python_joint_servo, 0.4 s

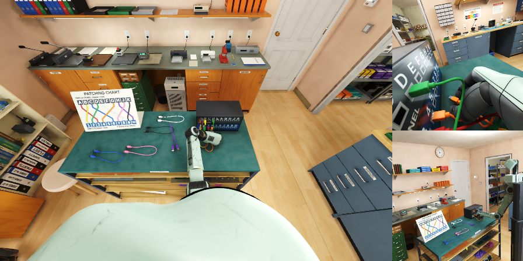R joints -36 19 76 -52 -84 141, 676 190 880, 70 7 -71, 3 -100 -6, 14, tips 19 33 149, 20 80 150, 8 52 90, -13 48 80. Torso joints 703. Base. Head 30 52. Camera 95 37 1677, 53 31 -79, 50 -87 0
arm.servo_j([-0.620, 0.335, 1.318, -0.905, -1.467, 2.465])
arm.gripper.move(0.014)
arm.move_thumb(0.019, 0.033, 0.149)
arm.move_index(0.020, 0.080, 0.150)
arm.move_middle(0.008, 0.052, 0.090)
arm.move_ring(-0.013, 0.048, 0.080)
torso.move(0.703)
base.move(0.000, 0.000, 0.000)
head.move(0.523, 0.907)

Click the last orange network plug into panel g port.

arm.servo_j([-0.623, 0.336, 1.310, -0.912, -1.465, 2.467])
arm.gripper.move(0.013)
arm.move_thumb(0.018, 0.036, 0.148)
arm.move_index(0.021, 0.080, 0.150)
head.move(0.522, 0.907)
